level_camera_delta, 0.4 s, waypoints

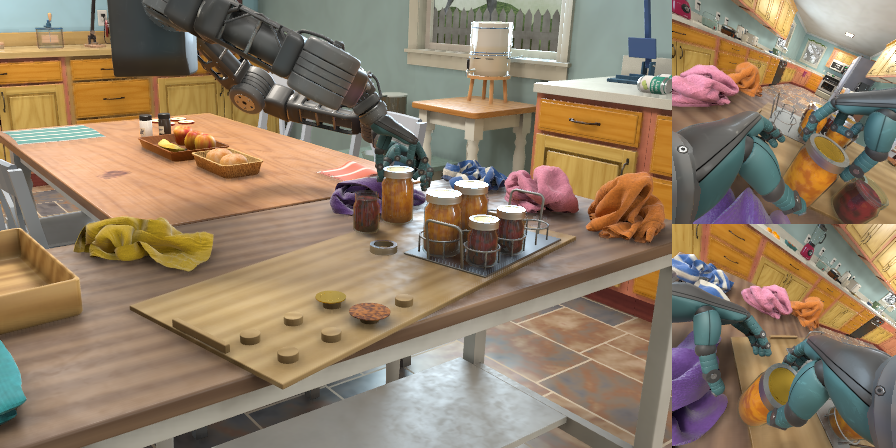R 143 375 1588, -1 100 0, 100 1 2, 61, tips 14 9 124, 24 86 125, 6 85 125, -10 41 61. L 158 403 1654, -21 55 -81, -97 1 26, 86, tips 15 4 124, 21 -98 125, 4 -98 126, -12 -98 121. Base. Camera 496, 0 30 95, 100 -1 0

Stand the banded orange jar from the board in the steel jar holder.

R501465501500500500485t503534493i499482498m500482497r500501495 L500500500t500501500i500499500m500500500r500500500 B500500500
